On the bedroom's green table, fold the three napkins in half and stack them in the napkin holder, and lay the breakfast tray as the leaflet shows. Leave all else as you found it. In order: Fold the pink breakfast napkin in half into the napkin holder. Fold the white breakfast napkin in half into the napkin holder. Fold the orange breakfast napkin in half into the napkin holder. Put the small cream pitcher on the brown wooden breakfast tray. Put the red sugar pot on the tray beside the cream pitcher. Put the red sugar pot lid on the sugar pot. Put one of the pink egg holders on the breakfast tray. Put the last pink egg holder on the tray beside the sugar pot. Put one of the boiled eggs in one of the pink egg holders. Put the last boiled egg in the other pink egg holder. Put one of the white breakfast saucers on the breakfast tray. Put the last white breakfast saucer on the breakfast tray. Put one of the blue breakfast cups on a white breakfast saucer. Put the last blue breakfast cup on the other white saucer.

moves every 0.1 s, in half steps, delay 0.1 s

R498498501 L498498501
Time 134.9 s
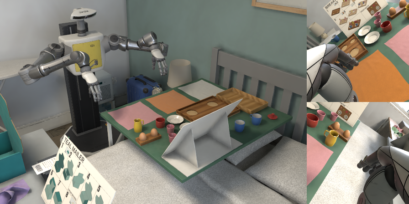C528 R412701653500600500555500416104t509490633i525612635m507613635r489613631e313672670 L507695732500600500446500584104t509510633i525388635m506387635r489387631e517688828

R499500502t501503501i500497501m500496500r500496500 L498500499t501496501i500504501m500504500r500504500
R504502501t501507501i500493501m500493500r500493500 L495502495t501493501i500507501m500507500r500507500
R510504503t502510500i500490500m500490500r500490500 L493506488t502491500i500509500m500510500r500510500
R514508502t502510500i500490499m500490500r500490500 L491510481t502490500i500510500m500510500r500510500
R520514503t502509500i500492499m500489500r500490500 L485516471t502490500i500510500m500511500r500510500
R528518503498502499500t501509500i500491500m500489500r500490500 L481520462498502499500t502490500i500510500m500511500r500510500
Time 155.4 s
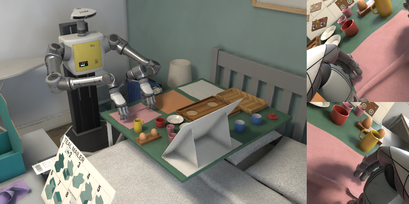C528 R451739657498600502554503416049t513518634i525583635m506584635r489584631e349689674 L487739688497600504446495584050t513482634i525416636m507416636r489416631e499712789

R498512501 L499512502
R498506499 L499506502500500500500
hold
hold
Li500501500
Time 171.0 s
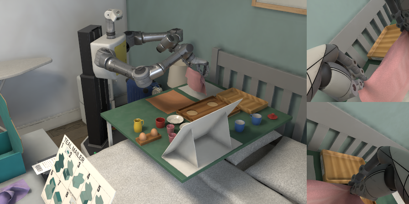C528 R583695711521598500598479499000t518546635i527554636m504552635r489551632e482673657 L564695754521598500402521502000t519446630i528438636m505441635r489446632e547663841

Rt506540477 Lt503474484
Rt506540477 Lt503474484
Rt506540477 Lt503474484
Rt506540477 Lt503474484
Rt506540477 Lt503474484
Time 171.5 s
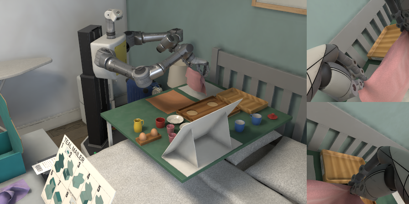C528 R583695710521598500598479499000t518546635i527554636m504552635r489551632e482673657 L563695754521598499402521502000t519446630i528438636m505441635r489446632e547663841

Rt506540477 Lt503474484
Rt506540477 Lt503474484
Rt506540477 Lt503474484
Rt506540477 Lt503474484
Rt506540477 Lt503474484
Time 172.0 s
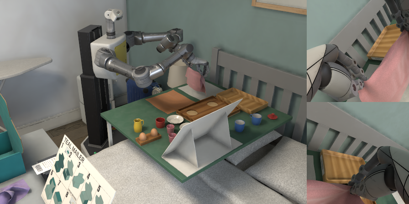C528 R583695710521598500598479499000t518546635i527554636m504552635r489551632e482673657 L563695754521598499402521502000t519446630i528438636m505441635r489446632e547663841

Rt506540477 Lt503474484
Rt506540477 Lt503474484
Rt506540477 Lt503474484
Rt506540477 Lt503474484
Rt506540477 Lt503474484
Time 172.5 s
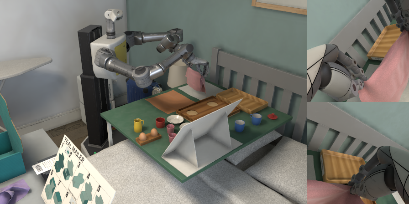C528 R583695710521598500598479499000t518546635i527554636m504552635r489551632e482673657 L563695754521598499402521502000t519446630i528438636m505441635r489446632e547663841

Rt506540477 Lt503474484
Rt506540477 Lt503474484
Rt506540477 Lt503474484
Rt506540477 Lt503474484
Rt506540477 Lt503474484
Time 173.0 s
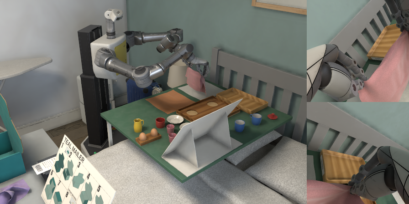C528 R583695710521598500598479499000t518546635i527554636m504552635r489551632e482673657 L563695754521598499402521502000t519446630i528438636m505441635r489446632e547663841

Rt506540477 Lt503474484
Rt506540477 Lt503474484 B505501506
Rt506540477 Lt503474484 B514502520
Rt506540477 Lt503474484 B526504536
Rt506540477 Lt503474485 B534505548
Rt505540477 Lt503474485 B538506552
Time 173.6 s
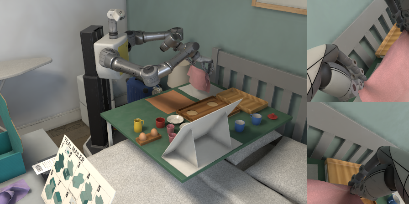C528 R599695725521598502597479508000t518546635i527554636m504552635r489551632e504673663 L576695766521598502403521493000t519446630i528438636m505441635r489446632e551663852

Rt505540477 Lt503474484 B536506550
Rt505540477 Lt503474484 B528505540
Rt505540477 Lt503474484 B517502525
Rt505540477 Lt503474484
Rt505540477 Lt503474484
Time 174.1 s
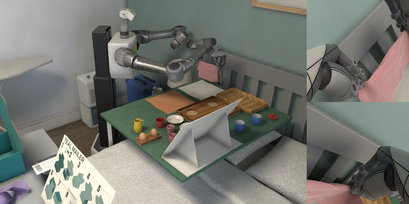C528 R618695748520598504596479520000t518547635i527554636m504552635r489551632e531673673 L590695785520598504404521481000t519446630i528438636m505441635r489446632e555663867

Rt505540477 Lt503474484
Rt505540477 Lt503474484
Rt505540477 Lt503474484
Rt505540477 Lt503474484
Rt505540477 Lt503474484
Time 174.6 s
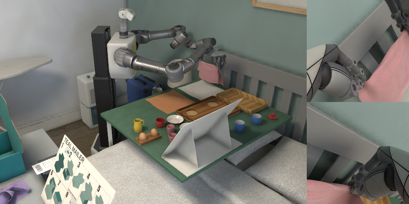C528 R618695747521598504596479520000t518547635i527554636m504552635r489551632e531673673 L590695785520598504404521481000t519446630i528438636m505441635r489446632e555663866

Rt505540477 Lt503474484
Rt505540477 Lt503474484
Rt505540477 Lt503474484
Rt505540477 Lt503474484
Rt505540477 Lt503474484
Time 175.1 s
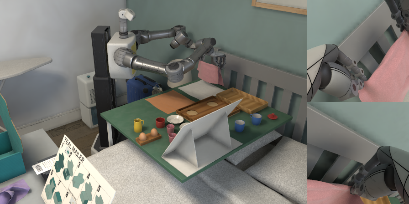C528 R618695747521598504596479520000t518547635i527554636m504552635r489551632e530673673 L590695785521598504404521481000t519446630i528438636m505441635r489446632e555663866

Rt505540477 Lt503474484
Rt505540477 Lt503474484
Rt505540477 Lt503474484
Rt505540477 Lt503474484
Rt505540477 Lt503474484
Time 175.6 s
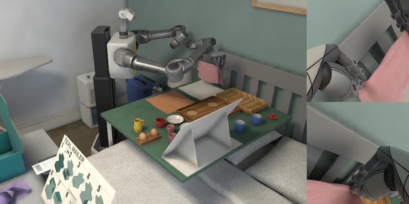C528 R618695747521598504596479520000t518547635i527554636m504552635r489551632e530673673 L590695785521598504404521481000t519446630i528438636m505441635r489446632e555663866

Rt505540477 Lt503474484
Rt505540477 Lt503474484
Rt505540477 Lt503474484
Rt505540477 Lt503474484
Rt505540477 Lt503474484
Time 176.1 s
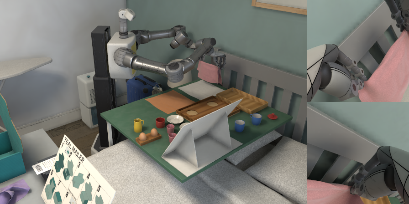C528 R618695747521598504596479520000t518547635i527554636m504552635r489551632e530673673 L590695785521598504404521481000t519446630i528438636m505441635r489446632e555663866

Rt505540477 Lt503474484
Rt505540477 Lt503474484
Rt505540477 Lt503474484
Rt505540477 Lt503474484
Rt505540477 Lt503474484
Rt505540477 Lt503474484
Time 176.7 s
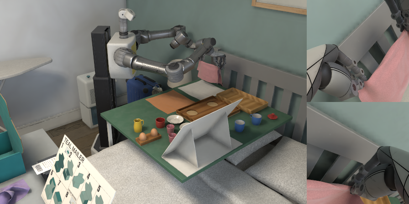C528 R618695747521598504596479520000t518547635i527554636m504552635r489551632e530673673 L590695785521598504404521481000t519446630i528438636m505441635r489446632e555663866

Rt505540477 Lt503474484
Rt505540477 Lt503474484
Rt505540477 Lt503474484
Rt505540477e499482496 Lt503474484
Rt505540477e498452493 Lt503474484e500502500
Rt505540477e495434495 Lt503474484
Rt505540477e493428496 Lt503474484
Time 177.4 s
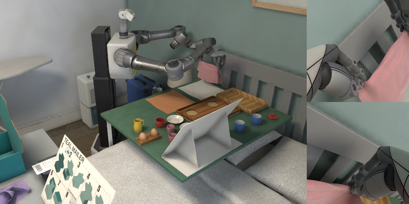C528 R618695747521598504596479520000t518547635i527554636m504552635r489551632e529664672 L590695785521598504404521481000t519446630i528438636m505441635r489446632e555663866

Rt505540477e494434500 Lt503474484
Rt505540477e493432504 Lt503474484
Rt505540477e494438509 Lt503474484
Rt505540477e495438513 Lt503474484
R498496499t505540477e495454511 L498498499t503474484
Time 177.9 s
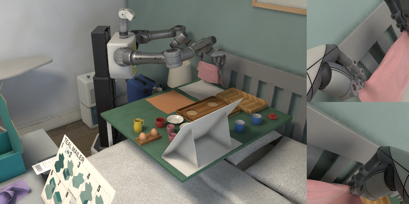C528 R618695747521598504596479520000t518547635i527554636m504552635r489551632e527645672 L590695785521598504404521481000t519446630i528438636m505441635r489446632e555663866

R499496496501500498500t505540477e497480503 L499498496501500498500t503474484e499490498
R501498488502500494500t505540477 L501498488t503474484e501480488
R501498480503500490500t505540477 L503496480501500496500t503474484e503478482
R502498469504500486500t505540477 L504496470502500492500t503474484e505476474
R503498464503500482500t505540477 L506496462501500490500t503474484e504468462
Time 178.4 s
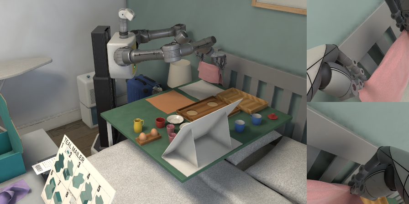C528 R619695743526596505595474519000t518547635i527554636m504552635r489551632e524643669 L591695781523597505405523481000t519446630i528438636m505441635r489446632e556658862

R507496458504500478500t505540477 L507498456501502490500t503474484e502462459
R507496456504500476500t505540477 L509496457501502490500t503474484e500460459
R507498456506500479500t505540477 L509496457501500490500t503474484e501472455
R510498455506500479500t505540477 L512496456503500490500t503474484e503488449
R513500450504500478500t505540477 L513496452503502490500t503474484e504500447
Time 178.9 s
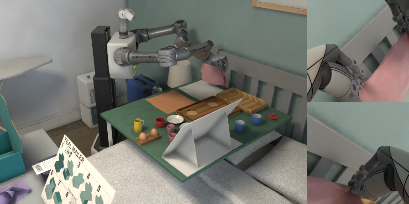C528 R622694732544589509588455518000t518546635i527554636m504552635r489551632e516647660 L594694770532595506407532482000t519446630i528438636m505441635r489446632e556649850

R514500446503500480500t505540477 L516496448501502490500t503474484e503504443
R516496446504500485500t505540477 L516496446501502490500t503474484e502508445
R518498447503500488500t505540477 L518494447501502490500t503474484e500508444
R520498447501500490500t505540477 L520494447501502490500t503474484e498504446
R521498445501500490500t505540477 L520494447500502492500t503474484e496502445
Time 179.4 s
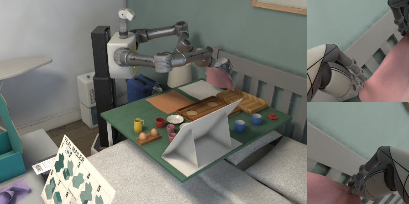C528 R627694717556582512580443516000t518546635i527554636m504552635r489551632e511652653 L599693755539592508410540484000t519446630i528438636m505441635r489446632e556650835

R522498446t505540477 L520494447500502492500t503474484e495506449
R522498448501498496500t505540477 L522494448500502494500t503474484e493510447
R523496450t505540477 L521494450500502494500t503474484e491508446
R524498448t505540477 L523494450498502493500t503474484e489504446
R523498450t505540477 L524494448498502493500t503474484
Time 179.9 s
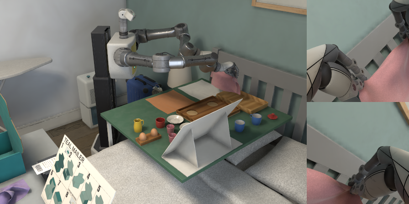C528 R634694702559580513578440517000t518546635i527554636m504552635r489551632e510648654 L606693740544589508412545486000t519446630i528438636m505441635r489446632e554650820

R523498450t505540477 L524494448500504494500t503474484
R524496448t505540477 L521494450500504494500t503474484
R524492446t505540477 L521494450500502494500t503474484
R522494448t505540477 L521494450500502494500t503474484
R522498448t505540477 L522494448500504494500t503474484
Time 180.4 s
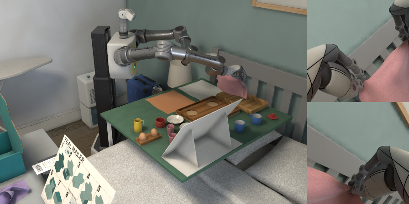C528 R642694688560579514577439517000t518546635i527554636m504552635r489551632e516632666 L613691726548587508414549487000t519446630i528438636m505441635r489446632e549653805

R521500452498500501500t505540477e531504533 L521496452500504494500t503474484
R516498461t505540477e526516519 L516496461500502494500t503474484
R511500474t505540477e519518513 L511494474t503474484
R506496485t505540477e516514510 L506494485t503474484
R502496494t505540477e512510509 L503496495499502498500t503474484
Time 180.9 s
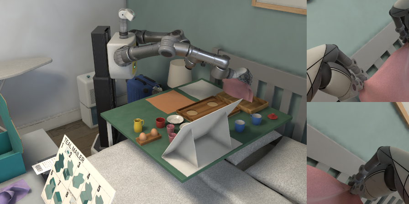C528 R647694677559580514578440517000t518546635i527554636m504552635r489551632e520633670 L618691714551585508415552489000t519446630i528438636m505441635r489446632e544655794

Rt505540477e511510507 Lt503474484
Rt505540477 Lt503474484
Rt505540477 Lt503474484
Rt505540477 Lt503474484
Rt505540477 Lt503474484
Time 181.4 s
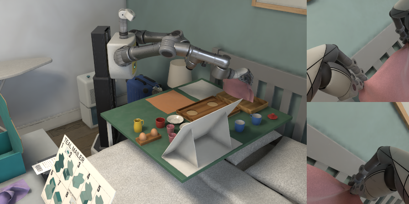C528 R647694676559580513578440517000t518546635i527554636m504552635r489551632e521633671 L619691714552585507416553489000t519446630i528438636m505441635r489446632e544656794

Rt505540477 Lt503474484
R497498505t505540477 L497498505t503474484
Rt505540477 L496498507t503474484
Rt505540477 Lt503474484
Rt505540477 Lt503474484
Rt505540477 Lt503474484
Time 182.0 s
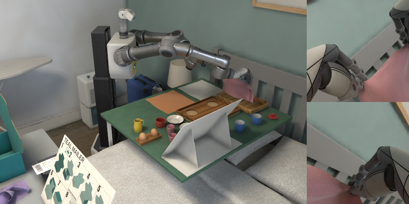C528 R647694676559580513578440517000t518546635i527554636m504552635r489551632e520633671 L619691714552585507416553489000t519446630i528438636m505441635r489446632e545656795

Rt505540477 Lt503474484
Rt505540477 Lt503474484
R497500503t505540477 L497500503t503474484
R497510503t505540477e509520506 L497510503t503474484e496512493
R497528503t505540477e509538506 L498526501t503474484e496530493
R498542501t505540477e509550504 L498540501t503474484e496546493
R498546501t505540477e510554503 L498546501t503474484e498552493
R497540503t505540477e507550504 L497542503t503474484e497548495
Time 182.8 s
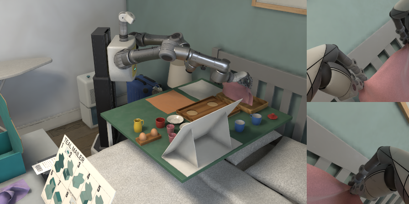C528 R647703676559580513578440517000t518546635i527554636m504552635r489551632e521641670 L619699714552585507416553489000t519446630i528438636m505441635r489446632e544663795

R497528503t505540477e506542508 L497528503t503474484e497540495
Rt505540477e508524508 L497510503t503474484
Rt505540477 Lt503474484
Rt505540477 Lt503474484
Rt505540477 Lt503474484
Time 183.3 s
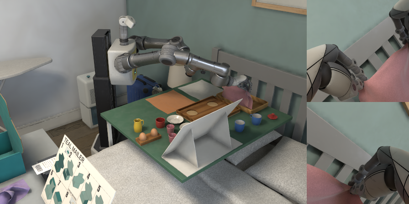C528 R647706677559580513578440517000t518546635i527554636m504552635r489551632e521645670 L619703714552585507416553489000t519446630i528438636m505441635r489446632e544667795

Rt505540477 Lt503474484
Rt505540477 Lt503474484
Rt505540477 Lt503474484
R497498503t505540477 L497498503t503474484
R497500503t505540477 L499500504t503474484
R499504504t505540477 L498504506t503474484
R503506505t505540477 L500508506t503474484
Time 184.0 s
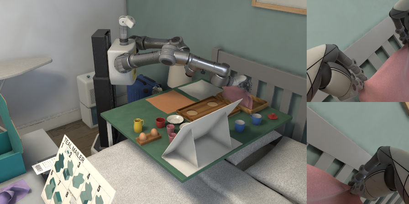C528 R647707677559580513578440517000t518546635i527554636m504552635r489551632e521646670 L619704714552585507416553489000t519446630i528438636m505441635r489446632e544668795

R504510507t505540477 L502512507t503474484
R504510507t505540477 L503512505t503474484
R503510505t505540477 L503512505t503474484
R503510505t505540477 L502512507t503474484
R503510505t505540477 L500510506499498498500t503474484
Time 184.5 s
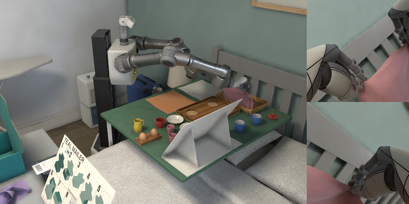C528 R649710678559580513578440517000t518546635i527554636m504552635r489551632e523649671 L620707715552585507416553489000t519446630i528438636m505441635r489446632e545670795

R503506505t505540477 L500508506t503474484
Rt505540477 L499504504500500500500t503474484
Rt505540477 Lt503474484
Rt505540477 Lt503474484
R497498503t505540477 Lt503474484
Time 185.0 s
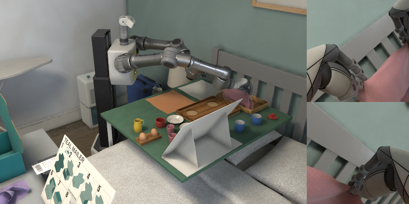C528 R649712678559580513578440517000t518546635i527554636m504552635r489551632e523650672 L621709715553585507416553489000t519446630i528438636m505441635r489446632e545671795

R497498503t505540477 Lt503474484
Rt505540477 Lt503474484
Rt505540477 L496500501t503474484
R496498501t505540477 L494502500t503474484
R492498500t505540477 L490506497t503474484
R492498500502500501500t505540477 L487508495500502500500t503474484
R492498500t505540477 L485508494t503474484
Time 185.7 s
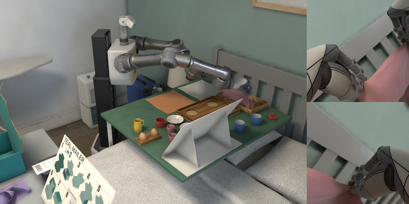C528 R649712678559580513578440517000t518546635i527554636m504552635r489551632e523650671 L619711714553585507416553489000t519446630i528438636m505441635r489446632e545672795

R492500500t505540477 L486510496t503474484
Rt505540477 L488512497t503474484
R496500501t505540477 L491512496t503474484
R497504503t505540477 L494514498500502500500t503474484
R501506504t505540477 L498514501t503474484
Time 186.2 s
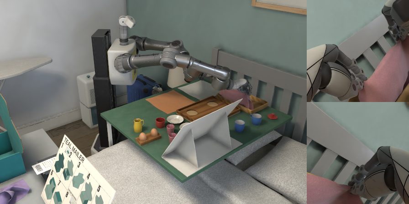C528 R648713677559580514578440517000t518546635i527554636m504552635r489551632e522650670 L617714713553585506416553490000t519446630i528438636m505441635r489446632e544675794

R504508507t505540477 L500514506t503474484
R506508510t505540477 L502514507t503474484
R506508510t505540477 L502514507t503474484e499510498
R504504509t505540477 L501512504t503474484e497508495
R502502507t505540477 L501508504t503474484e497508495
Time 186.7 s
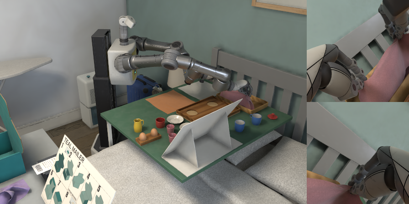C528 R650715679558580514578440517000t518546635i527554636m504552635r489551632e524652671 L618719713553585506416553490000t519446630i528438636m505441635r489446632e545676794

R501500504t505540477 L499504504t503474484
Rt505540477 Lt503474484
R497498503t505540477 Lt503474484
Rt505540477 Lt503474484
Rt505540477 Lt503474484
Rt505540477 Lt503474484
Rt505540477 L501498504t503474484
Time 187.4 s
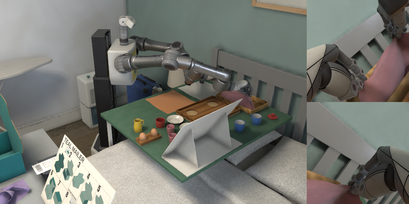C528 R650716679559580514578440517000t518546635i527554636m504552635r489551632e525653672 L618720713553585506416553490000t519446630i528438636m505441635r489446632e545677794

R501498504t505540477 L502498507t503474484
R504500507t505540477 L508498510t503474484
R509502513498500499500t505540477 L512500516498498499500t503474484
R513502514t505540477 L518500519t503474484
R515504514t505540477 L520502520t503474484
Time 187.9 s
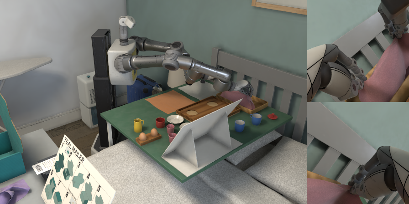C528 R652716681559580513578440517000t518546635i527554636m504552635r489551632e527654674 L621720715553585506416553489000t519446630i528438636m505441635r489446632e546677795

R513506514t505540477 L518504519500498500500t503474484
R513508514t505540477 L516506517t503474484
R513510514t505540477 L515508514501498498500t503474484
R514510516t505540477 L514510516t503474484
R514512516t505540477 L514512516t503474484
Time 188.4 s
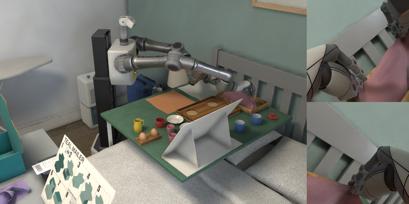C528 R657719684558580513578440517000t518546635i527554636m504552635r489551632e531658679 L626722719553585507416553488000t519446630i528438636m505441635r489446632e546680797

R515514514t505540477 L516514517500498500500t503474484
R512510511t505540477 L511512513t503474484
R506506510499500498500t505540477 L506506510t503474484
R500502506t505540477 L502500507t503474484
Rt505540477 Lt503474484
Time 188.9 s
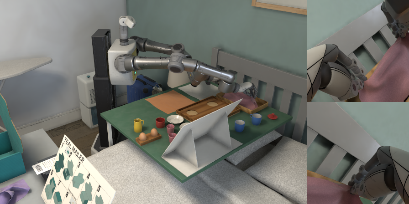C528 R661723687559580513578440518000t518546635i527554636m504552635r489551632e534662682 L630725722553585508416553488000t519446630i528438636m505441635r489446632e547682798

Rt505540477 Lt503474484
Rt505540477 Lt503474484
Rt505540477 Lt503474484
R497498503500500500500t505540477 L499498504t503474484
R501500504t505540477 L500500506t503474484
R506504508t505540477 L504504509499498502500t503474484
R511510513499500502500t505540477 L509508513t503474484
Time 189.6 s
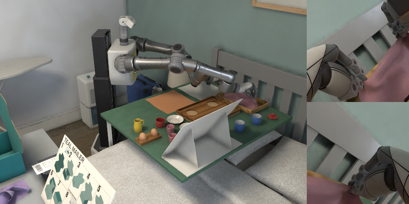C528 R662723687559580513578440518000t518546635i527554636m504552635r489551632e535663684 L631726723552585508416553487000t519446630i528438636m505441635r489446632e547683798

R515512514t505540477 L512512516499500504500t503474484
R514514516t505540477 L514512518t503474484
R515514514t505540477 L512510516498498501500t503474484
R513516514500502500500t505540477 L511510513499498502500t503474484
R511516513t505540477 L511514513499498504500t503474484e494510490
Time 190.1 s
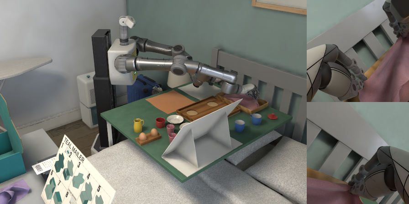C528 R667728690558581513579441517000t518546635i527554636m504552635r489551632e540670692 L635730726550586508415550486000t519446630i528438636m505441635r489446632e547685798

R511518513498502501500t505540477 L510514515t503474484
R510518511498504501500t505540477 L509514513499498502500t503474484
R509518513t505540477 L507516512499498502500t503474484
R506520510500504500500t505540477 L507516512499498502500t503474484
R505522512t505540477 L507516512499498502500t503474484
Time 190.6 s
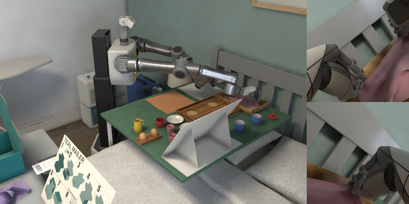C528 R671734693556582512580442516000t518546635i527554636m504552635r489551632e543680701 L638735729547588508414548484000t519446630i528438636m505441635r489446632e546688798

R503516511t505540477e509576544 L505514512499500502500t503474484
R500510508498502499500t505540477e505570543 L502510509499500502500t503474484
R495504505t505540477e502548533 Lt503474484
R491500502t505540477e501524519 Lt503474484
Rt505540477e500508506 Lt503474484
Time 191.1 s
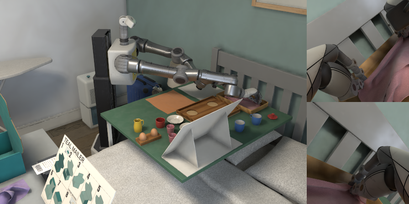C528 R673737694556582511581443515000t518546635i527554636m504552635r489551632e545693709 L639738730546588508413547483000t519446630i528438636m505441635r489446632e546689797

Rt505540477 Lt503474484
Rt505540477 Lt503474484
Rt505540477 Lt503474484
R488490505t505540477e500488484 L495494503t503474484
R487488503t505540477e497468470 L495490503t503474484
R483480495t505540477e499446465 L495482503t503474484
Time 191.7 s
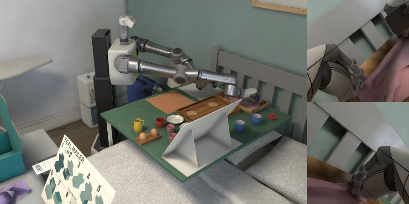C528 R673737694556582510580443515000t518546635i527554636m504552635r489551632e544689706 L639737730546588508413547483000t519446630i528438636m505441635r489446632e546689797

R480474499500498500500t505540477e493444465 L497474503499498502500t503474484
R480468499t505540477e490450466 L497466503t503474484
R479468501500496500500t505540477 L496466501t503474484
R479470501t505540477 L496466501502498501500t503474484
R482472499500496500500t505540477 L496468501t503474484e492482483
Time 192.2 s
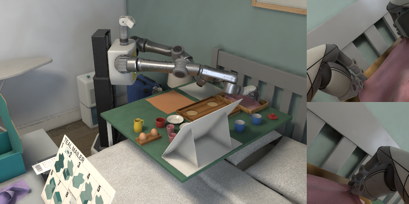C528 R669730693556582511580442517000t518547635i527554636m504552635r489551632e542674696 L639730729545589509413546482000t519446630i528438636m505441635r489446632e546685797

R482474497500496500500t505540477 L494468500499498502500t503474484e491474485
R484474498500496500500t505540477 L494468500499496502500t503474484e488480482
R486474498500496500500t505540477 L494466500499494502500t503474484
R485480496500494500500t505540477 L492470498499494502500t503474484
R486472496t505540477 L492466498499496502500t503474484
